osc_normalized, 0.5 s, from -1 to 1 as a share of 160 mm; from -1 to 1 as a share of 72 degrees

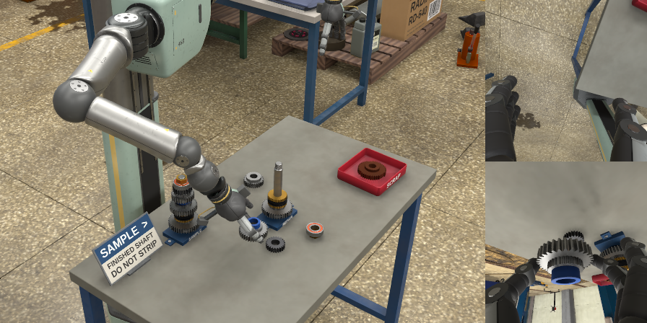R 533 -411 925, 39 39 -84, -70 71 0, 68, tips 0 -45 145, 23 79 144, 0 41 147, -23 78 145. L 452 401 1106, -1 0 -100, 0 -100 0, 126, tips 0 76 145, 23 -74 147, 0 -74 147, -23 -74 147. Base. Camera 1087 -1655 2048, -35 75 -56, 91 43 0

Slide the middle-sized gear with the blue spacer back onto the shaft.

[-0.024, 0.511, 0.485, 0.000, 0.000, 0.000, 0.15, 0.000, 0.000, 0.000, 0.000, 0.000, 0.000, 0.000, 0.000, 0.000, 0.000, 0.000, 0.000, 0.002, 0.002, -0.002, 0.000, 0.000, 0.000, -1.00, 0.000, 0.000, 0.000, 0.000, 0.000, 0.000, 0.000, 0.000, 0.000, 0.000, 0.000, 0.000, 0.000, 0.000, 0.000]
